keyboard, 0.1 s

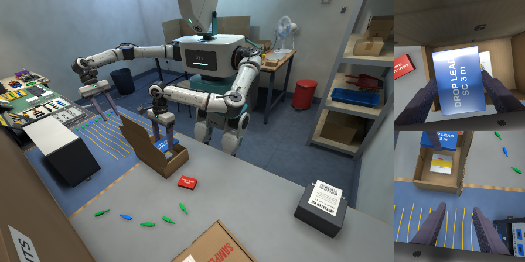R -470 430 746, 35 87 -36, -68 -3 -73, 52. L -213 540 631, -11 99 -13, -76 0 65, 83. Base. Camera 660, -6 60 79, 99 11 0

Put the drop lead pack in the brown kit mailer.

L> a11 f15 w6 x3
